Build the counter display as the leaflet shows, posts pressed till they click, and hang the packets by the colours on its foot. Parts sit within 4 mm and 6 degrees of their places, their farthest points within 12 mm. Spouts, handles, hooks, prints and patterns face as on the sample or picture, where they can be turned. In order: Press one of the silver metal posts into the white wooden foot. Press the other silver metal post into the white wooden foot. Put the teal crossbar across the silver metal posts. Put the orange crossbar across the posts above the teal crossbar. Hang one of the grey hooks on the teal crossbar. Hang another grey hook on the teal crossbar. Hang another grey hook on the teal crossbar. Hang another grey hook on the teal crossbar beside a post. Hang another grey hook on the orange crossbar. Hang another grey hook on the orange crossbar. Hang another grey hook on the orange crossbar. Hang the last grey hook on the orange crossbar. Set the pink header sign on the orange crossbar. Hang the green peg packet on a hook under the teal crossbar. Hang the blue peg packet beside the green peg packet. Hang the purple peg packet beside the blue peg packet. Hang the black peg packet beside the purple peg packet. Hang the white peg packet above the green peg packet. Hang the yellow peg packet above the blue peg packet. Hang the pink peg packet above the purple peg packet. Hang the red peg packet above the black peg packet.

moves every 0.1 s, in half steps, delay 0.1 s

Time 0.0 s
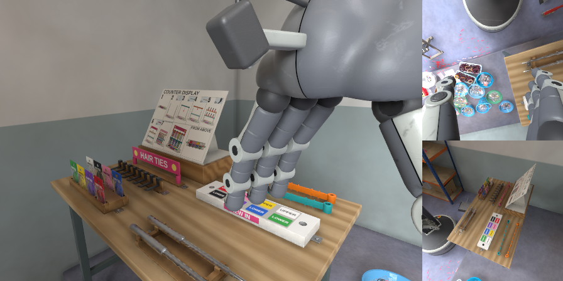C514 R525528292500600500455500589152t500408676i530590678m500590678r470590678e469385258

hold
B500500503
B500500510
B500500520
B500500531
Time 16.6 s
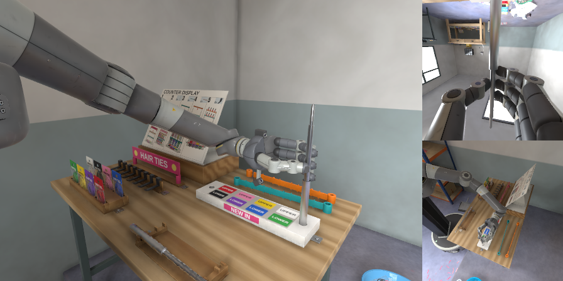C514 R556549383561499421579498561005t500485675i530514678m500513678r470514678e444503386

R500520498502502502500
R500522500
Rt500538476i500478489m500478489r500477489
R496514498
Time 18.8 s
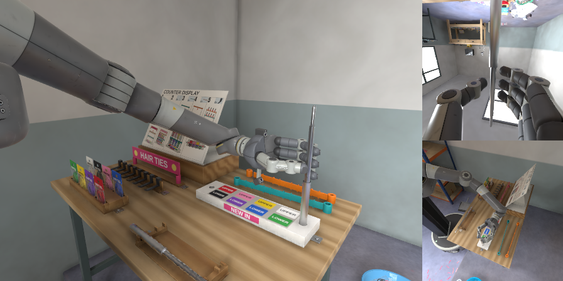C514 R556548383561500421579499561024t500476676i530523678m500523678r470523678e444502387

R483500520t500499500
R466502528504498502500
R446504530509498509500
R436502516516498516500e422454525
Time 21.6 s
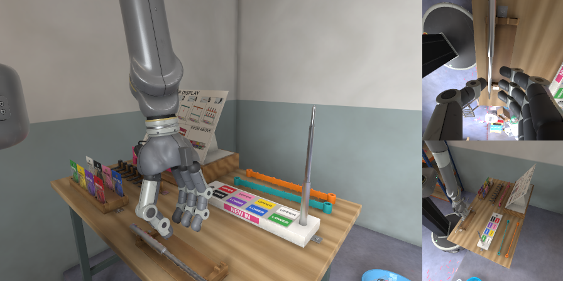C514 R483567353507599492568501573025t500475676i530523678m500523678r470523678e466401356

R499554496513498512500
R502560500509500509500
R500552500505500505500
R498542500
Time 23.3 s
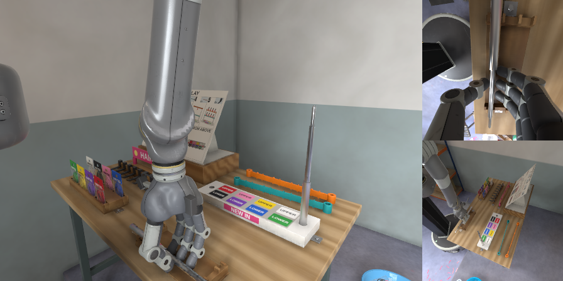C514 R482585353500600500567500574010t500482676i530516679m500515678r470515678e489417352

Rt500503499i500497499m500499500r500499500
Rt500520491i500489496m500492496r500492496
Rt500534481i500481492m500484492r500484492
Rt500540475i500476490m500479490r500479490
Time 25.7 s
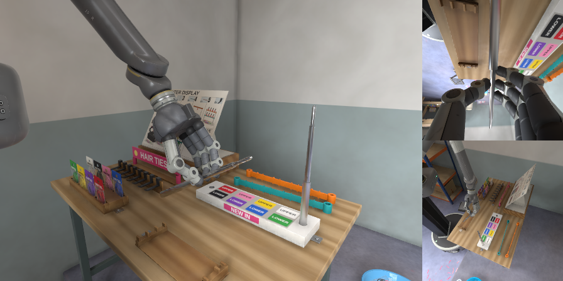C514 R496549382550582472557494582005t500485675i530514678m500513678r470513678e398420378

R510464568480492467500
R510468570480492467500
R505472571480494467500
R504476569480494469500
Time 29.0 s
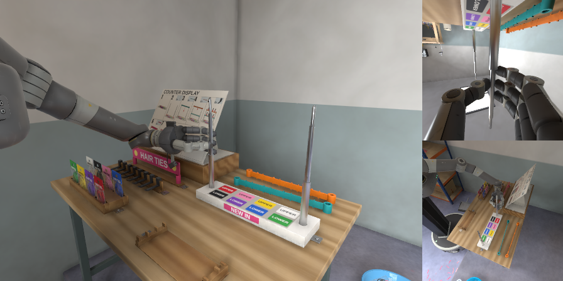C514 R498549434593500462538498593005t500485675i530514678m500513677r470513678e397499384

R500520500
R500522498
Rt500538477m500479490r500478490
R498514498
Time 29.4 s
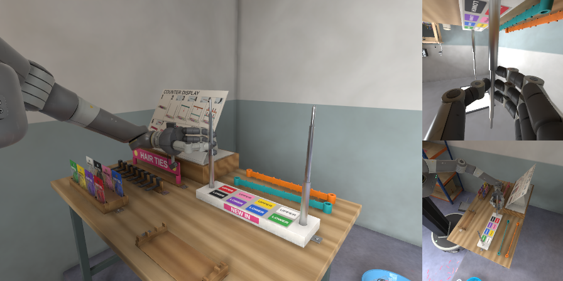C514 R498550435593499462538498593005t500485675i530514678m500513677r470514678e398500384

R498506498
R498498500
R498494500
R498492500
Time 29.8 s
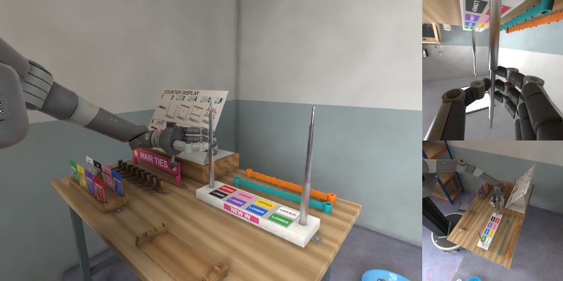C514 R498549434593500462538499593005t500485675i530514678m500513677r470513678e396499384

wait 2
Rt500520490i500488495m500489495r500489495
Rt500499500i500499500m500499500r500499500
Rt500499500i500501500m500501500r500501500
Rt500498500i500502500m500502500r500502500
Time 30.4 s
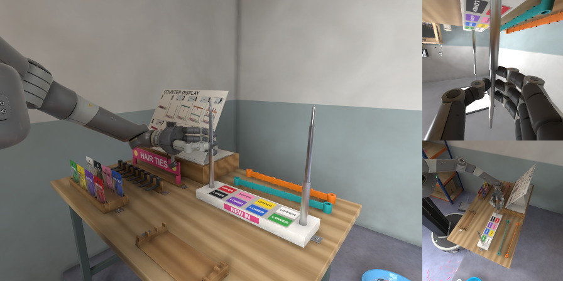C514 R498549435593501462538499593008t500483675i530515678m500514678r470515678e396498385

Rt500497500i500504500m500503500r500503500
Rt500495500i500506500m500505500r500505500
Rt500494501m500505500r500505500
Rt500497501r500503500
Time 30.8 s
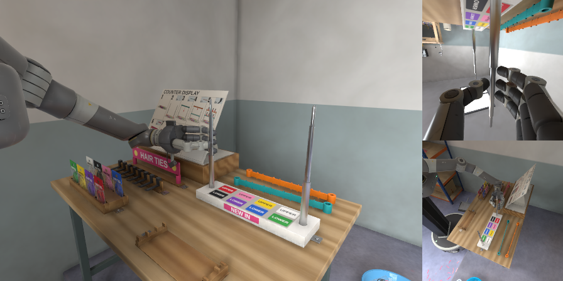C514 R498548435593501462538499593016t500479675i530519678m500518678r470519678e396498385

Ri500501500
hold
R494500503
R479500507
R459500507502502502500
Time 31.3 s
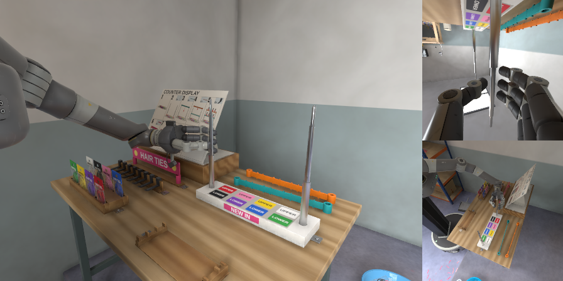C514 R497548435593501462538499593020t500477676i530521678m500521678r470521678e395498384

R441498503505502509500
R439496486510502515500e439458486
R451496460515502524500
R463496443519504528500
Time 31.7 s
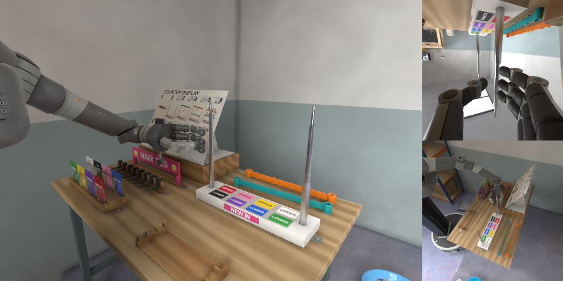C514 R485548434592510462539497592020t500477676i530521678m500521678r470521678e383489382

R473496438518504530500
R487500442518504530500
R503502446518504530500
R520504448518504530500
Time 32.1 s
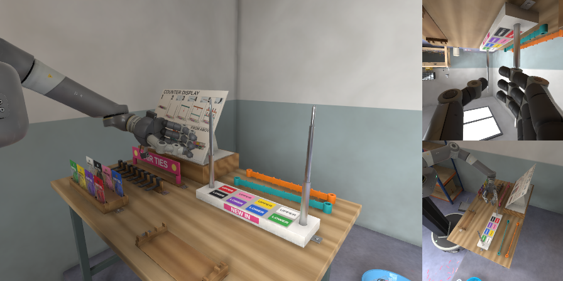C514 R480549421586536463542493590020t500477676i530521678m500521678r470521678e372468379

R538506452518504530500
R550510456518504530500t500499500
R555510458518504530500
R557510459520504531500
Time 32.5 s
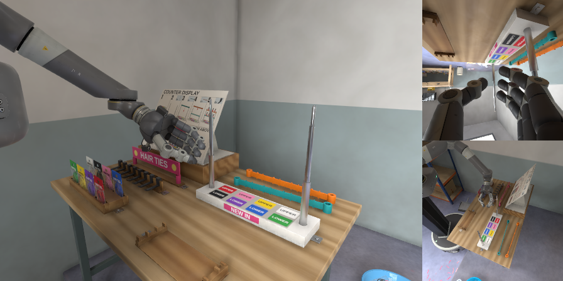C514 R489551410574559467546491588021t500477676i530521678m500521678r470521678e380449381

R559510459520504531500
R561512459518504530500
R563512463518502530500
R564514472518502530500e633428502
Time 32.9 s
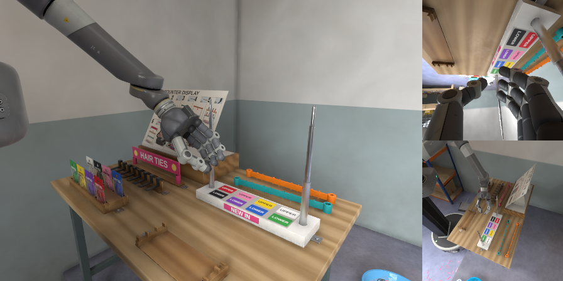C514 R502554402557578475551489585021t500476676i530521678m500521678r470521678e403430384

R567516482519504528500e635444496
R571518497519504528500e642460491
R579520512519502528500e645478488
R583522528517502526500e639500487
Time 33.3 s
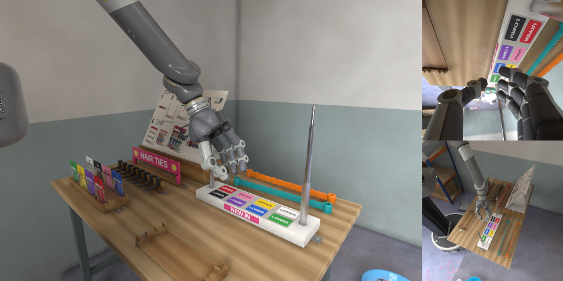C514 R516559399539591486555489583021t500476676i530521678m500521678r470521678e433422383

R581524548515502524500e628518488
R577526562513502522500e618536488
R576528568514502520500e608550489
R576528570514502518500
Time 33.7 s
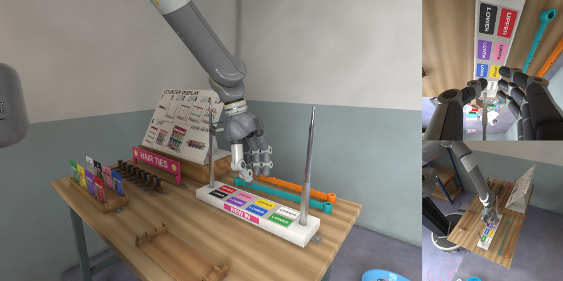C514 R534564411522597495559491580021t500476676i530521678m500521678r470521678e458429381

R572526569514502518500
R567528565512500516500
R559532558510500513500
R547536546509502511500
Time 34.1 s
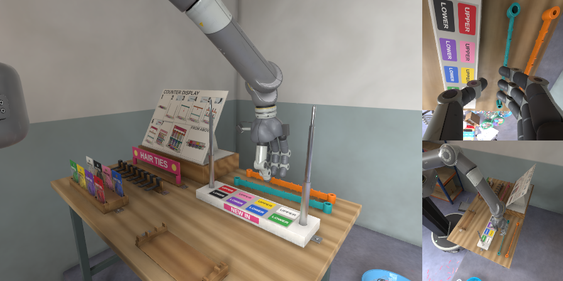C514 R549570425510599503561492579021t500476676i530521678m500521678r470521678e477447378

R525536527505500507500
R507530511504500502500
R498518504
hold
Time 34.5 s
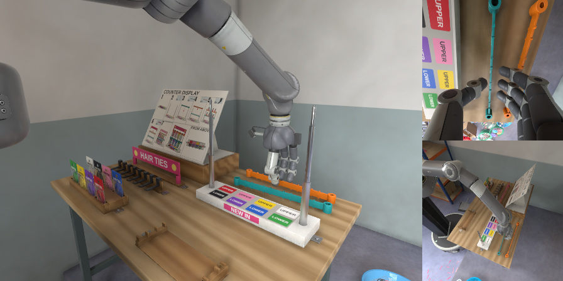C514 R554576430505600506562492578021t500476676i530521678m500521678r470521678e482457376

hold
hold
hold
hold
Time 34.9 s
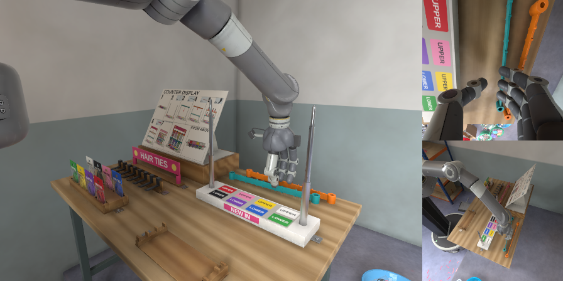C514 R554577430505600507562492578021t500476676i530521678m500521678r470521678e482456376

R496500516502498498500
R490502533507498495500
R483506552511498491500
R480510562513498490500
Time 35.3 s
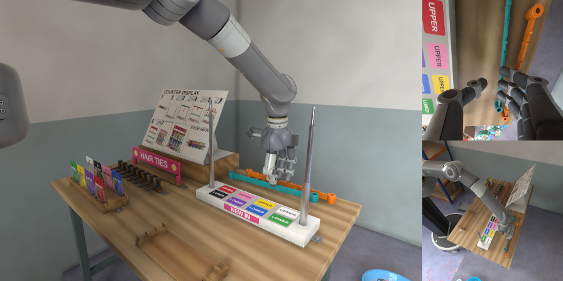C514 R553577435508599510561487579021t500476676i530521678m500521678r470521678e480457378

R486524549509500491500
R492538529507500495500
R499540512
R502530502
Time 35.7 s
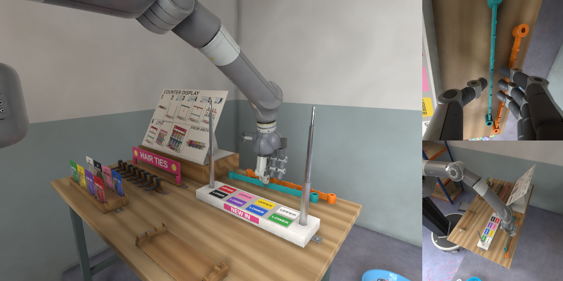C514 R550584445512598516559480578021t500476676i530521678m500521678r470521678e479463379

R500516498
hold
hold
R500502500
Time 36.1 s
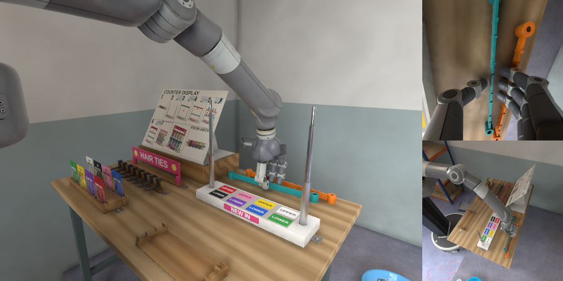C514 R550586445513598517559479578021t500477676i530521678m500521678r470521678e479465379

Rt500504500i500495500m500496500r500495500
Rt500505500m500495500
Rt500505500i500495500m500495500r500495500
Rt500505500i500494500m500495500r500494500
Rt500505500i500494500m500495500r500495500
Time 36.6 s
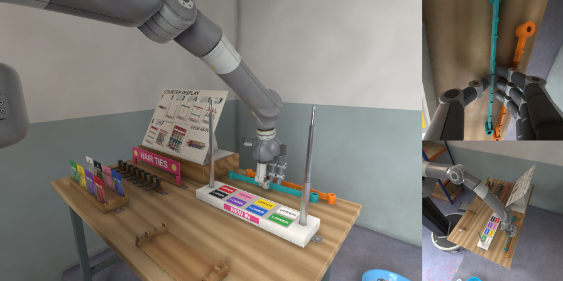C514 R550587445513598517559479578012t500481676i530516678m500516678r470516678e479465379

Rt500505500i500494500m500495500r500494500
Rt500505500i500494500m500495500r500494500
Rt500501500i500498500m500495500
Rt500501499i500498499m500499499r500498499
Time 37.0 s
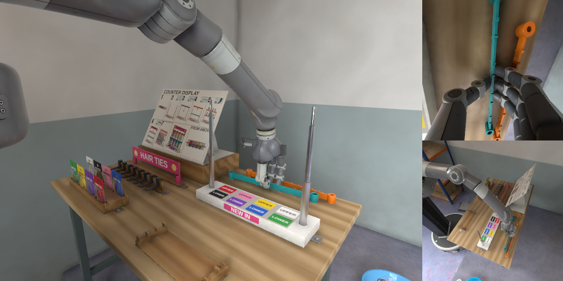C514 R550587445513598517559479578003t500485676i530510679m500511678r470510679e479465379

Rt500514493i500492496m500494497r500493496
Rt500527486i500486493m500488494r500487493
Rt500534480i500481491m500483492r500482491
R500496500
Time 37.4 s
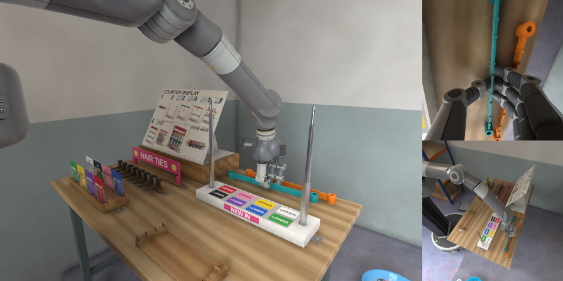C514 R550587445513598517559479578000t500487675i530509678m500509677r470509678e479465379

R500484500
R498468500
R497446494
R494430485
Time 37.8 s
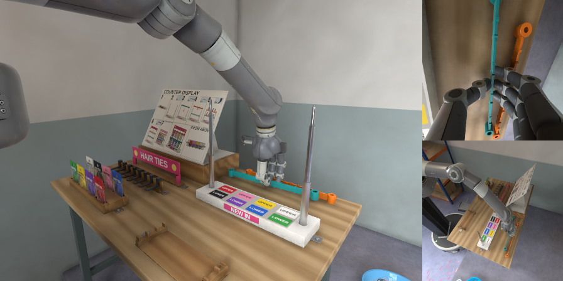C514 R550582444513598517559479578000t500487675i530509678m500509677r470509678e478458379

R489414476498502502500
R486406468496504501500e472410497
R484404466498504502500e469410492
R482404466498504504500
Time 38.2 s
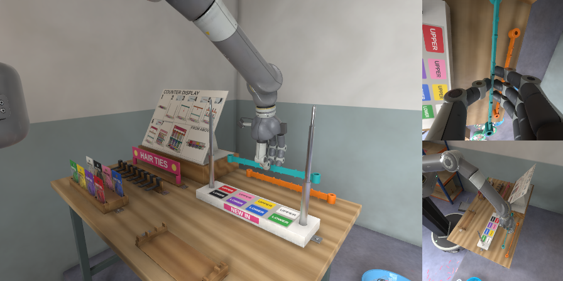C514 R548563439513598516561480577000t500487675i530509678m500509677r470509678e473438378

R484404464
R484404466496502501500
R482404464496504501500
R482404466496504503500
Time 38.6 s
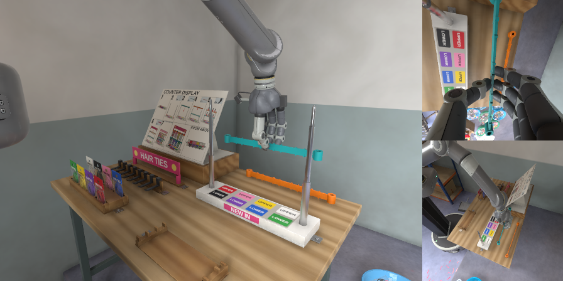C514 R544542431512598515562481576000t500487675i530509678m500509677r470509678e466419372

R482404466496504503500
R484404464
R484402466498504502500
R484404464498504504500
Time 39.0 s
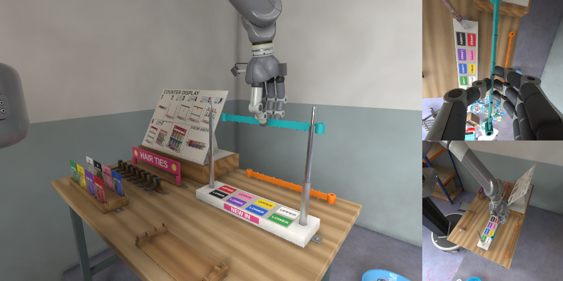C514 R540521424511599513564483575000t500487675i530509678m500509677r470509678e459405364

R481414461496504503500
R475430459
R467456456
R463482455e467468474
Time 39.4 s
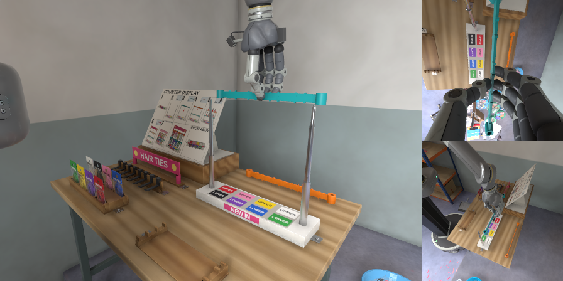C514 R535504415510599512566484573000t500487675i530509678m500509677r470509678e452393355

R470500464e476480483
R479508477
R491506489
R497500496
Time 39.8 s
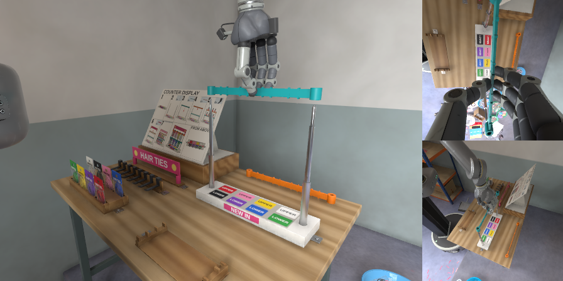C514 R529504408510599511566485573000t500487675i530509678m500509677r470509678e449390352

hold
R500500500
R500502500
R500510500
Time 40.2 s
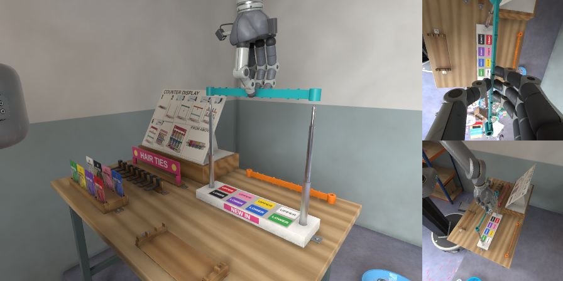C514 R529504408510599511566485573000t500487675i530509678m500509677r470509678e449390352

R500522500502500498500
R500532498
R500536498
R500542500
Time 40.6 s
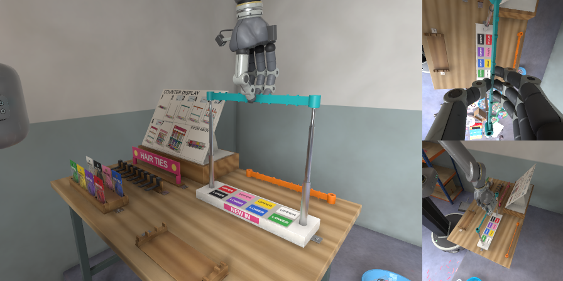C514 R529509408511599512566484573000t500487675i530509678m500509677r470509678e450392354

R500550500
R500550500
R498550500
R500562500
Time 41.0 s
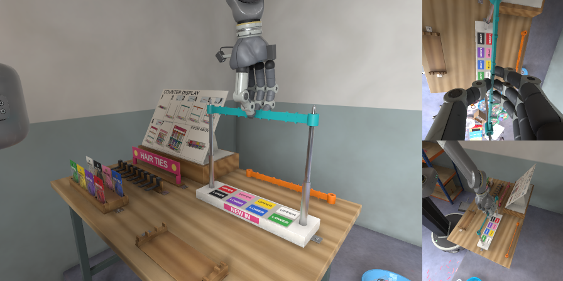C514 R529520408511599512566484573000t500487675i530509678m500509677r470509678e453396357

R500578500
R500588500
R500588500
R500578500
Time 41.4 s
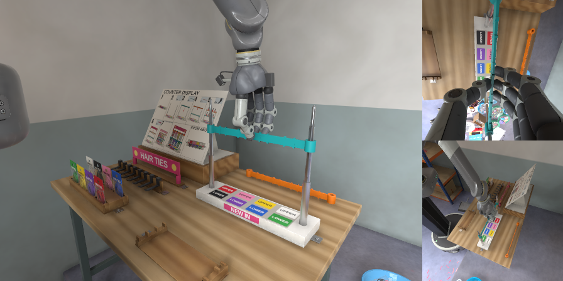C514 R529538408510599511566485573000t500487675i530509678m500509677r470509678e459404363

R500564500
R500546500
R498528498
R498512498
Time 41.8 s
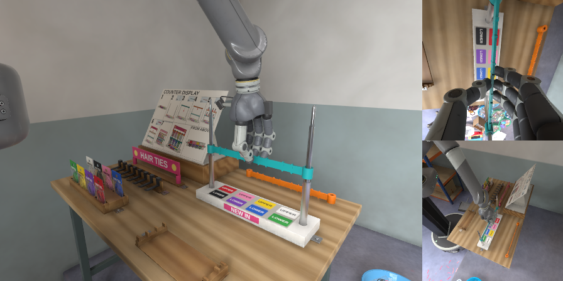C514 R529551408511599512566484573000t500487675i530509678m500509677r470509678e464410366

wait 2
Rt500524487i500486494m500488495r500486494
Rt500509496i500495498m500496498r500495498
Rt500499500i500501500m500501500r500501500
Rt500498500i500502500m500502500r500502500
Rt500497500i500503500m500503500r500503500
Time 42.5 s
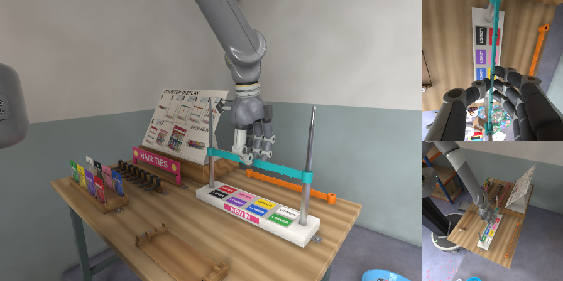C514 R529551407511599512566484573002t500486675i530511678m500511678r470510678e464410366

Rt500496500i500504500m500504500r500504500
Rt500491500i500510500m500509500r500510500
Rt500493500i500508500
Rr500506500
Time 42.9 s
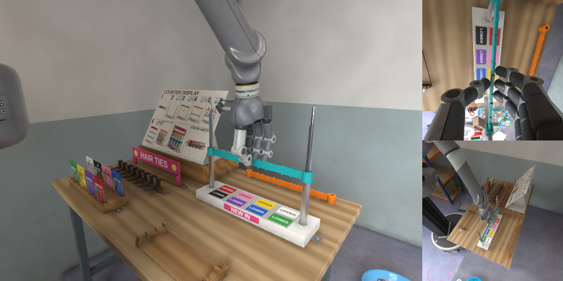C514 R529552407511599512566484573014t500480675i530517678m500517677r470517678e464410366

hold
R500498500t500500501i500501500m500501501
R500486500
R502470502
